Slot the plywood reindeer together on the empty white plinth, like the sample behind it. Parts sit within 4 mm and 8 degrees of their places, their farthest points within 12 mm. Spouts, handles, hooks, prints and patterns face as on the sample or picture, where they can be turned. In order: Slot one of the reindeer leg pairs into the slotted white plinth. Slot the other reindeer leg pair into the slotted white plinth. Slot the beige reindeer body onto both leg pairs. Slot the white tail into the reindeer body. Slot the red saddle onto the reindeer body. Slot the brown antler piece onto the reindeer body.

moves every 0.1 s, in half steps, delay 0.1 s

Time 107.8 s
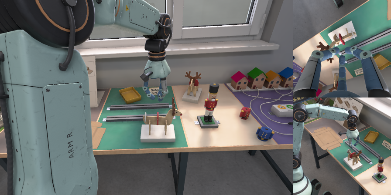C532 R507583383499600499451500587018t500483647i515508647m486509647e466500309

hold
hold
hold
R500516500t500505500i495498500m505497500
R499534499
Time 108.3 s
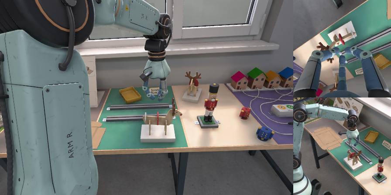C532 R507583383499600499451500587018t500483647i515508647m486509647e466500309

R499544499t500506500i495497500m505497500
R499548499t500505500i495497500m506496500
R500550500t500505500i495497500
R500548500t500506499i495497499m506497499
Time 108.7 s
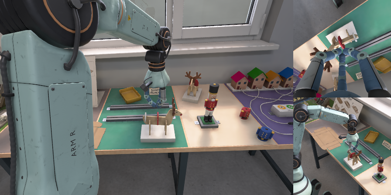C532 R507593382499600499451500587004t500490647i509505647m492505648e467501310

R499538499t500504498i495497497m505497497
R499526499t500506497i492496496m508495495
R499518499t500504498i494497497m507496496
R497514500m506496497
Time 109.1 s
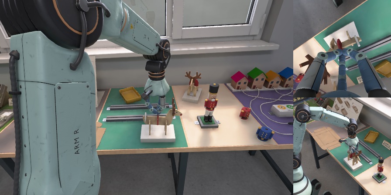C532 R507600382499600499451500587000t500493647i507504647m494504647e468502313

R494514500
R494514500t500508496i489494494m511493494
R496516499t500518489i477487483m523487483
R496520499t500527481i468482470m533482470
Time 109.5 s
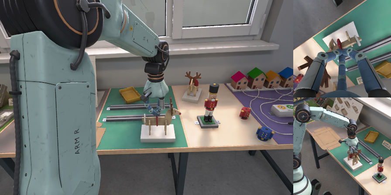C532 R506602382500600500451500587000t500493646i506503647m495503646e468502313

R497510500i468482470m533482470
R499496499m532482471
R499470499i469482471
R500444500
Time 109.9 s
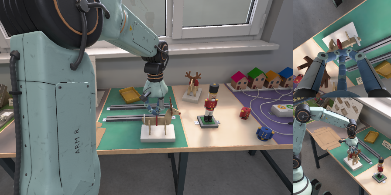C532 R505601382499600499451500587000t500494646i505503646m495503646e468502313

R500434500
R500436500
R500452500
R500468500
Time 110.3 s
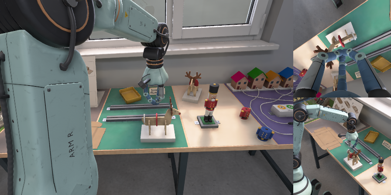C532 R505587382499600499451500587000t500494646i505503646m495503646e466500309

R500484500
Rt500520487i475485479m526485478
Rt500514491i482489486m519489486
Rt500507496i490493493m512494493
Rt500501499i498498498m504499498
Ri498498498
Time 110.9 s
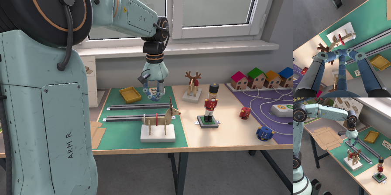C532 R505584382499600499451500587000t500492646i507503647m495503647e466500308

Rm504499498
hold
Rt500502499m504499498
R497492492t500496499i502501499m498502499
R492482479t500486500i512506500m488508500
R487472464t500481500i518510500m482512500
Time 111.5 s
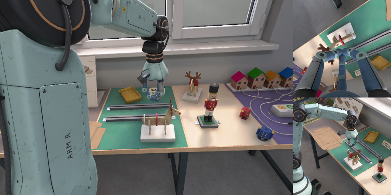C532 R505583381499600499451500587002t500490646i508504646m493504646e465500307

R483464456t500483501m483510501
R482460454
R482460454497500500500t500497500
R484464458i501501500m499500500
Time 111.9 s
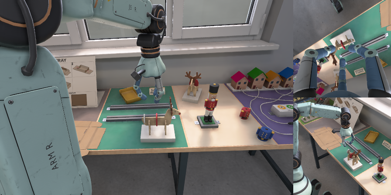C532 R501575372499600499451500587041t500471647i525513646m476515647e460497298

R485470465
R490480475
R495488485
R498494493t500501500i499500500m500499499
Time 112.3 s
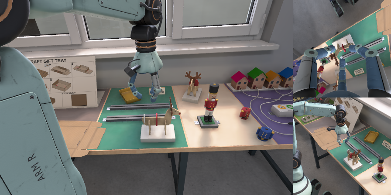C532 R498569365499600499451501587042t500471646i525514646m475515647e456496290

hold
Rm500499500
hold
hold
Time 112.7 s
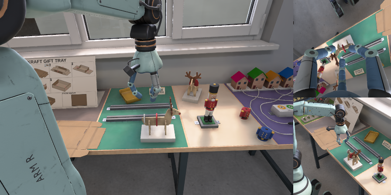C532 R498569364499600498451501587040t500472646i525513646m475514646e456496290

hold
hold
hold
hold
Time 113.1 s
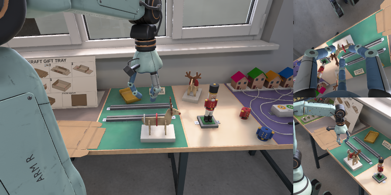C532 R498569364499600498451501587040t500472646i524513646m475514647e456496290

done
